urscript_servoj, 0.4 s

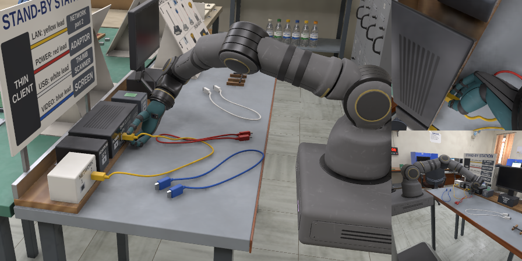R joints 0 69 -48 73 93 91 47, 579 -84 40, 40 92 -7, 0 -8 -100, 7, tips 10 29 104, 20 48 105, 4 48 105. Torso joints 516. Base. Camera 253 924 552, 14 -89 -43, -99 -17 2
servoj([0.0067, 1.2033, -0.8440, 1.2685, 1.6312, 1.5854, 0.8184])
rq_move(233)
set_thumb([0.010, 0.029, 0.104])
set_index([0.020, 0.048, 0.105])
set_middle([0.004, 0.048, 0.105])
set_torso([0.516])
set_base([0.000, 0.000, 0.0000])

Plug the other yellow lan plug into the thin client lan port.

servoj([-0.0121, 1.1897, -0.8589, 1.3155, 1.6438, 1.5911, 0.7881])
rq_move(255)
set_thumb([0.017, 0.055, 0.092])
set_index([0.017, 0.031, 0.097])
set_middle([0.004, 0.038, 0.100])
set_base([0.000, 0.000, 0.0002])
